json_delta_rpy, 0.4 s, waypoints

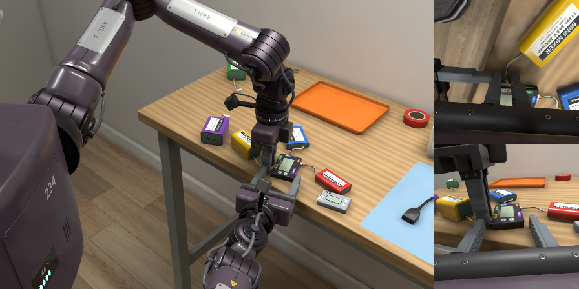R 466 366 12, 31 95 -5, 95 -31 0, 66. L 440 406 17, 0 0 -100, 31 95 0, 14. Camera 424 -413 668, -10 80 -59, 99 11 -2

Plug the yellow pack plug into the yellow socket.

{"right": {"position": {"x": -6.6, "y": -20.9, "z": 15.1}}, "left": {"position": {"x": 0.5, "y": 0.2, "z": 1.0}, "grip": 0.27}}
